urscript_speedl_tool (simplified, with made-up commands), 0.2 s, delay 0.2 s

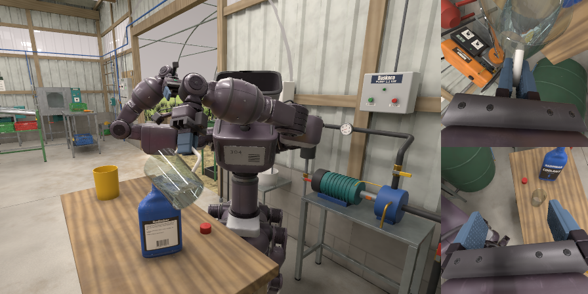R -177 34 1055, 41 57 -71, -82 -10 -56, 94. L -86 152 588, -5 87 -50, 46 46 76, 10. Camera 473, 0 24 97, 100 0 0

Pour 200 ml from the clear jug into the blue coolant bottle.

right: speedl(in_tool([0.000, 0.000, 0.000, 0.00, 0.00, 0.00]), a=5)
right: rq_move(0)
left: speedl(in_tool([0.000, 0.000, 0.000, 0.00, 0.00, 0.00]), a=5)
left: rq_move(255)
